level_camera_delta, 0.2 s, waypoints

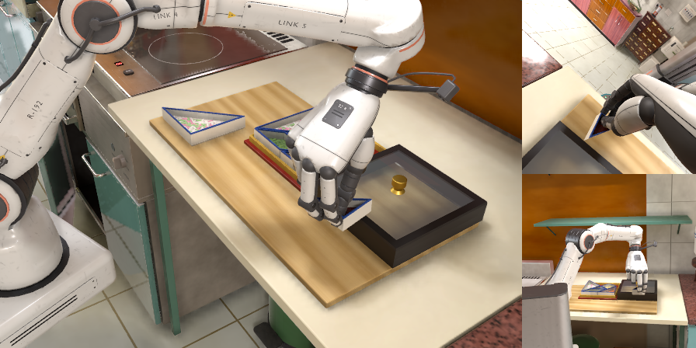R 121 596 716, 4 100 4, -72 6 -69, 0, tips 21 57 176, 33 77 178, 8 76 178, -14 60 80, -31 59 73. Base. Camera 709, 0 59 81, 100 -1 0

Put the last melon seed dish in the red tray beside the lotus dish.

R504500512500482499500t502522492i498489496m500490495r500501499l501500500 B500500500
